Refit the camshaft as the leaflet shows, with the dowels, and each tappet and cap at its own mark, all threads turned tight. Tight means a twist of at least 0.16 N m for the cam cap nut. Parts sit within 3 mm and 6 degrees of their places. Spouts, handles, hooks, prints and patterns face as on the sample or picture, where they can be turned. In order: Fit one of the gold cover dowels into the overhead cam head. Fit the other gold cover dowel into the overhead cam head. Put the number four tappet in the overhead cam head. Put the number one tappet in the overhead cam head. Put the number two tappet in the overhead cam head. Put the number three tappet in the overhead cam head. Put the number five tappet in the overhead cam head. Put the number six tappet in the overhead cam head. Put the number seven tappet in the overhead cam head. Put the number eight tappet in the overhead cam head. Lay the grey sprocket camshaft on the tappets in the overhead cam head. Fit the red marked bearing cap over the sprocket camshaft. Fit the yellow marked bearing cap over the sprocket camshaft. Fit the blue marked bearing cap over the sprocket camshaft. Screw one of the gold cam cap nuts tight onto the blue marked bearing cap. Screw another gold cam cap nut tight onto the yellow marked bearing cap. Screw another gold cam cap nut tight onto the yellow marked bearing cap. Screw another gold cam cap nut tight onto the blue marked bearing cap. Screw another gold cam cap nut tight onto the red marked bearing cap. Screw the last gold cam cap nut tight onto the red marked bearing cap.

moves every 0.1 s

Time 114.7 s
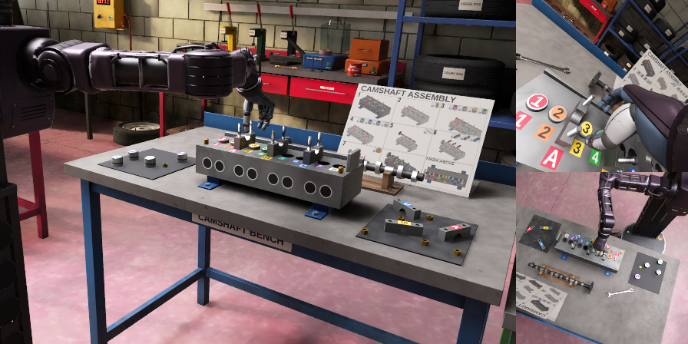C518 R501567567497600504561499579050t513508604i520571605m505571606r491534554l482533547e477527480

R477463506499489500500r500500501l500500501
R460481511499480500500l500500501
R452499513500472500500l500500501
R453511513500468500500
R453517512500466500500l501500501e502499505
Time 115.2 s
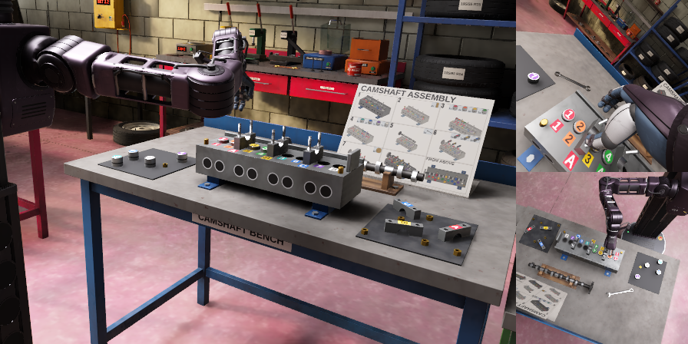C518 R484559571497600502530499595050t513508604i520571605m505571606r492534555l482533549e478535484

R452518513500466501500e503493507
R453516512500466501500
R452516513500465501500
R452518513500465501500
R452518513500466501500
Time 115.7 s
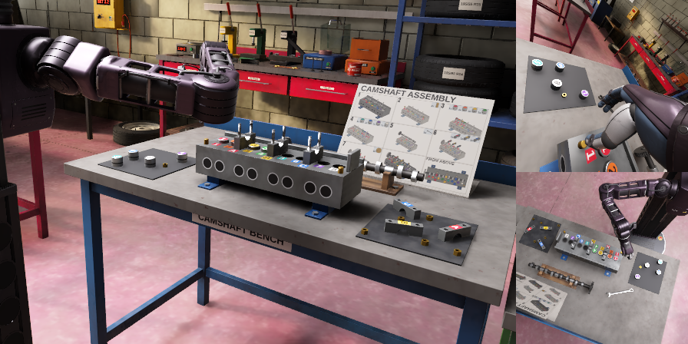C518 R461568578496600499472500596050t513508604i520571605m505571606r492534555l482533549e479540493

R452518512500466500500e498520534
R452517512500466500500e498511535
R452516513500466500500e498505537
R452517513500466501500e496503541
R452517512500465500500e494501543
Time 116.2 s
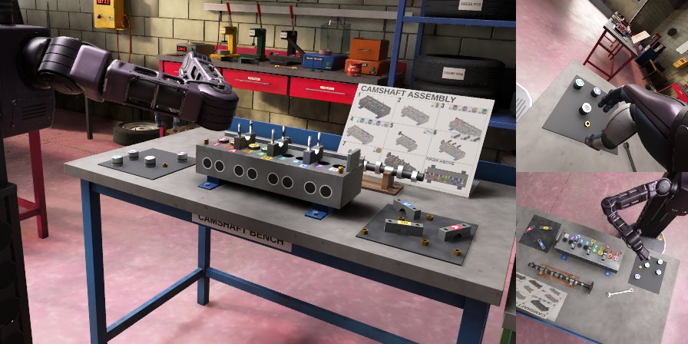C518 R440576583497600497427500569050t513508604i520571605m505571606r492534555l482533549e478547511

R453517512500466500500e491498546
R453517512500466500500e488496548
R453518512500466500500e484494550
R453519511500466500500e480492551
R454520511500468500500e475491552
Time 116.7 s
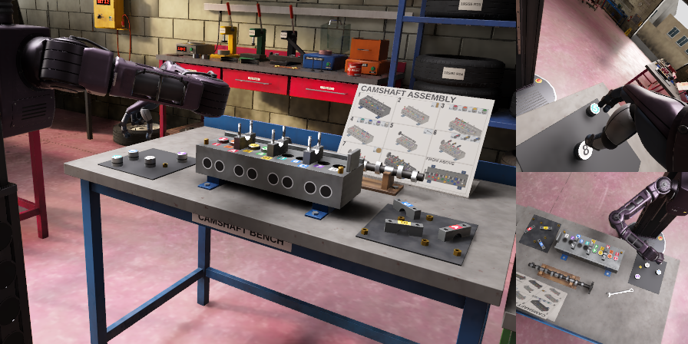C518 R415586590500600495400500510050t513508604i520571605m505571606r492534555l482533549e471545536

R458521510500475500500e475493544
R465521508500482500500e477500533
R476520505500490500500e483507520
R488516502e491510508
R495509500501499500500e497505502
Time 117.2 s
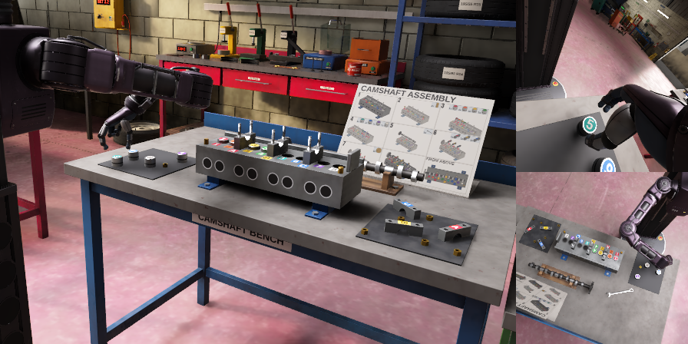C518 R400596594501600494402500482050t513508604i520571605m505571606r492534555l482533549e461545551

hold
hold
hold
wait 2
R500500499
hold
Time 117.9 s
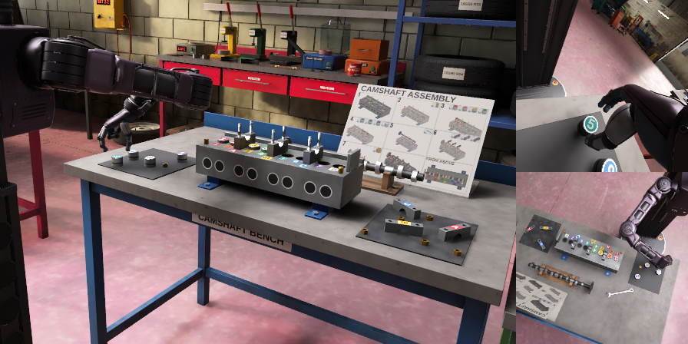C518 R400597594501600495402500481050t513508604i520571605m505571606r492534555l482533549e461545551

R499500499
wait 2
R499506499t500506500i500494500m500495499
R499512499
R499515499m500495500
R499513500t500504500i500495500m500496500
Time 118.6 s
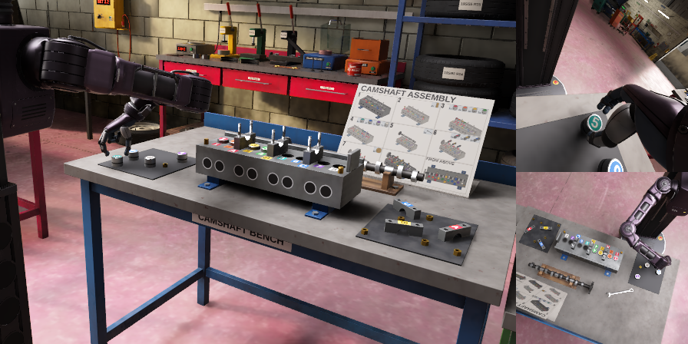C518 R400600594501600495402500481040t513513604i520565605m505566605r492534555l482533549e461548551

R498509500t500504500i500495500m500496500
R498505500m500495500
Rt500504500i500496500m500495500
Rt500504500i500496500m500496500
Ri500496500m500495500
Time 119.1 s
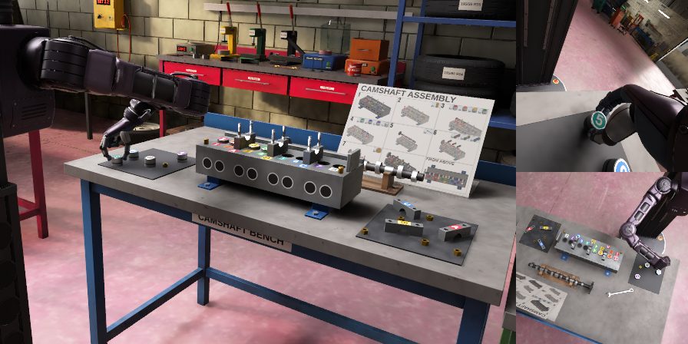C518 R400603594501600495402500481029t513518604i520559605m505560605r492534555l482533549e460549551

Rt500499500i500496500m500500501
Rt500505499i499499500m500498499
Rt501516496i499495498m500494497r500500498l500500499
Rt502525492i498491497m499490495l500500498
R499498499t502525492i499489497m499489496r500500497
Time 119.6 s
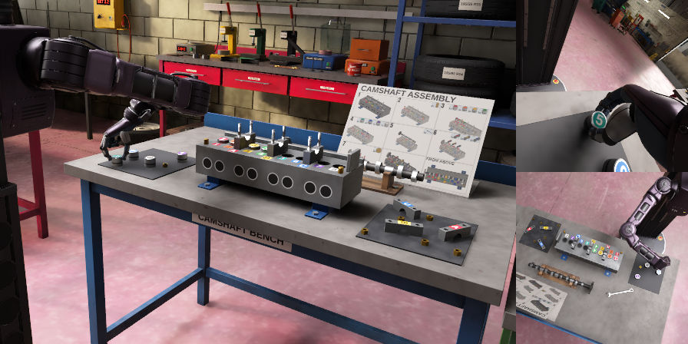C518 R400603594501600495402500481025t513520604i520558605m505558605r492534554l482533549e460549551

R499494499i498488497m500488496l501500498
R499486500m500488496r500500498l501500498
R499477500500502500500r500500498
R501466499500505500500r500500498l500500498
R504456498500510500500e513475492
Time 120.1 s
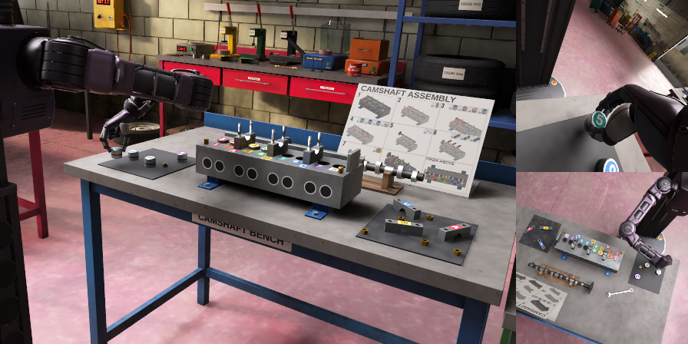C518 R400595594501600495401500484025t513520604i519558605m505558605r492534551l483533546e462545550

R512449495500517500500r500500498l500500498e519470483
R523446492500525500500e526469469
R535450488500530500500e530473455
R546458484499532500500r500501498l500501499e530477445
R554467482499533500500e526481439
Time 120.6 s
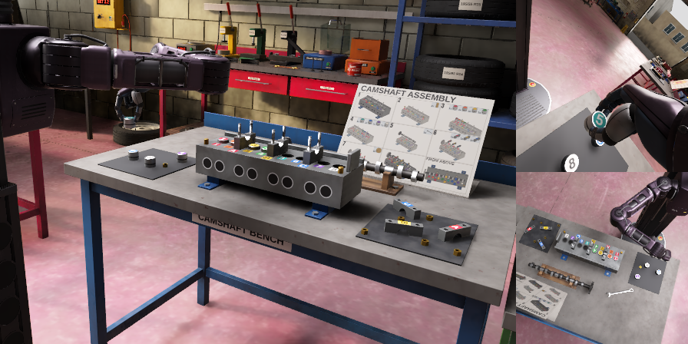C518 R414571589499600495403500525025t513520604i519558605m505558605r492534549l482534544e474531533

R558475481499533500500
R560481480500532500500
R561488479500532500500
R562490479500532499500
R563490480500532499500
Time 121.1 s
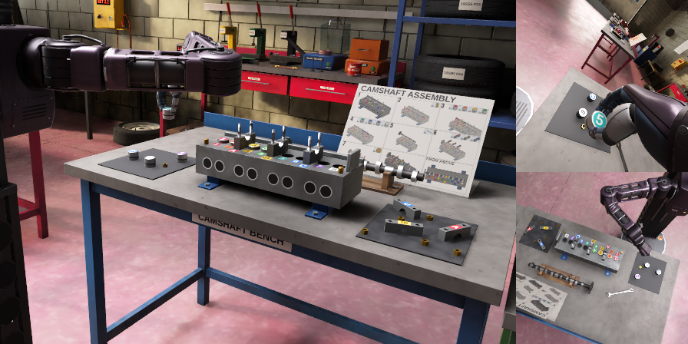C518 R444562579496600497432500573025t513520604i519558605m505558605r492535548l482534543e480528502

R563490480500532499500
R562490480499532500500
R562491480499532500500
R562491480500533500500
R562491480500532499500
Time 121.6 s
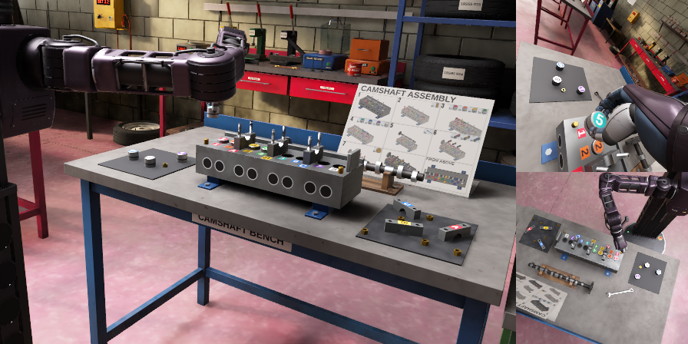C518 R475558569494600499481500598025t513520604i519558605m505558605r492535548l482534543e478527482

R562490480500532499500
R563490480499533499500
R562491480499533499500
R562492481500532499500
R562494481500531499500
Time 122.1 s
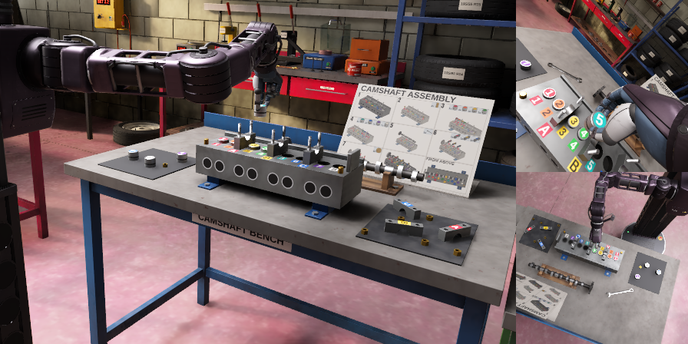C518 R507553558495600502536500593025t513520604i519558605m505558605r492535548l482534543e476526477

R552508484500526499500
R536531489499518499500
R519546495499510499500
R507548499t501523492m500489496r500501499l500501499
R500539501
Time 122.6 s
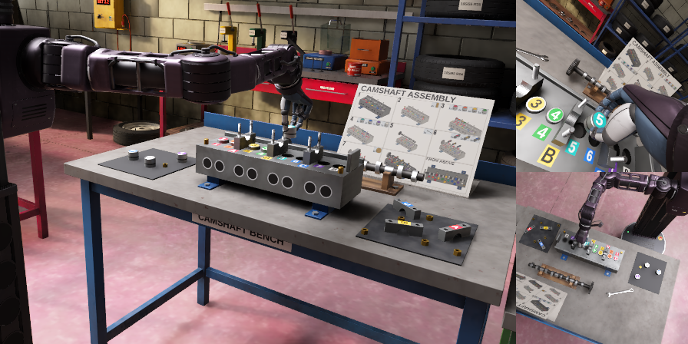C518 R524567553496600503560500580025t512520604i519558605m505558605r492535548l482535543e476527477

R498528501
R498517501
R498508501
hold
hold
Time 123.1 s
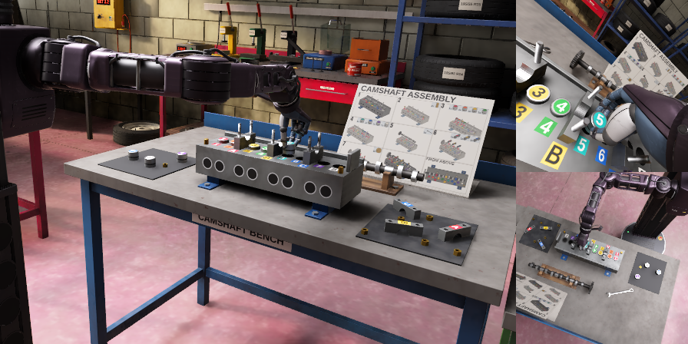C518 R523576553496600503560500580024t512521604i519558605m505558605r492536547l482535542e476528476

hold
hold
hold
R499498501
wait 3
R498500500500502500500
R497500500500506499500
